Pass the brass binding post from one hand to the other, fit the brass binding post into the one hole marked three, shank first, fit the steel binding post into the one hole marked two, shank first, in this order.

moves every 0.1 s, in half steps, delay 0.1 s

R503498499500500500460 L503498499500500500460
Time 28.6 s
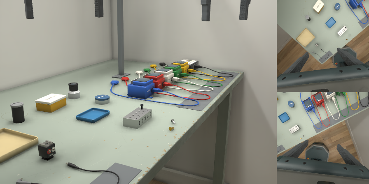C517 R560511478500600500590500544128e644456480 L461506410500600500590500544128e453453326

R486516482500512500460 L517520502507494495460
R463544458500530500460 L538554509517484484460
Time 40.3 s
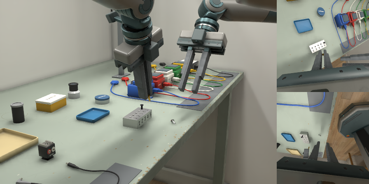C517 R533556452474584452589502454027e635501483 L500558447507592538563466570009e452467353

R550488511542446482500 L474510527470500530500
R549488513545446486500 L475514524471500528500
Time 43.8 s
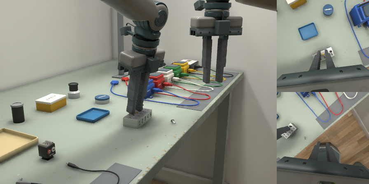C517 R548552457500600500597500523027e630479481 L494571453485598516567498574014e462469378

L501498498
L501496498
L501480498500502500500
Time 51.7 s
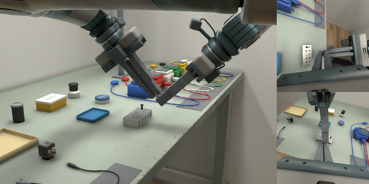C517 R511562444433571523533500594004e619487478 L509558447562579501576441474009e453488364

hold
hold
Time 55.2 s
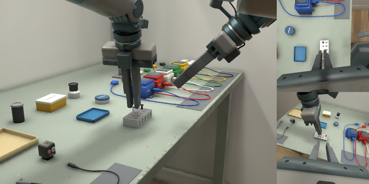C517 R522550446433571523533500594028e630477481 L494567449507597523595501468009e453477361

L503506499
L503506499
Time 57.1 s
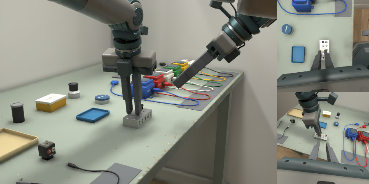C517 R522550446433571523533500594028e630477481 L494569449507597523595500468014e453477361

L495412473
L491402463500500500514e492458452
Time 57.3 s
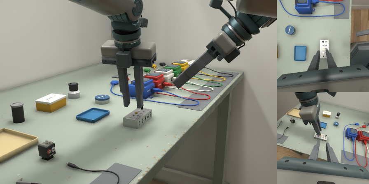C517 R522550446433571523533500594028e630477481 L493562447507597523595501468026e452474357

L488396456e490458442
L489412459e494466453
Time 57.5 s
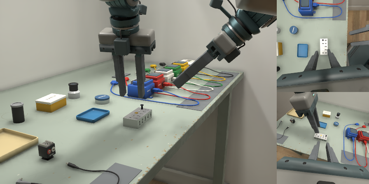C517 R522549446433571523533500594028e630477481 L492553443507597524595501468040e451470352

L495446473e496482471
L499478488e500490491
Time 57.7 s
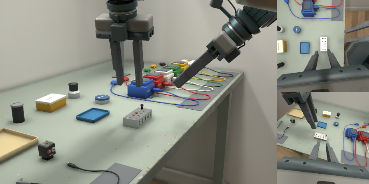C517 R522549446433571523533500594028e630477481 L491547440507597524595501468040e451468348

R502498501
hold
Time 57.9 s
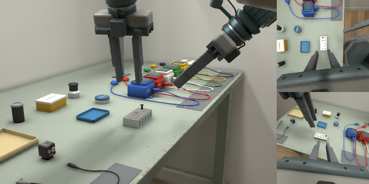C517 R522550446433571523533500594028e630477481 L491547440507597523595501468040e451468348

hold
hold
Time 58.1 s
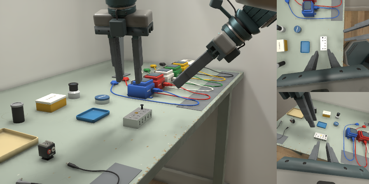C517 R522549446433571523533500594028e630477481 L491547440507597523595501468040e451468348

hold
hold
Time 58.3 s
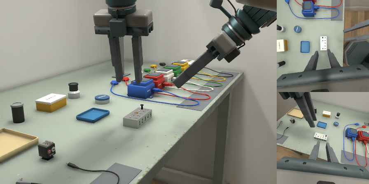C517 R522549446433571523533500594028e630477481 L491547440507597523595501468040e451468348

hold
hold
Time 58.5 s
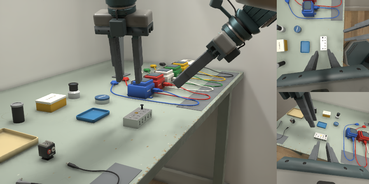C517 R522549446433571523533500594028e630477481 L491547440507597523595501468040e451468348

hold
hold
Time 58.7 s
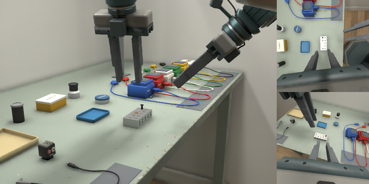C517 R522549446433571523533500594028e630477481 L491547440507597523595501468040e451468348

done
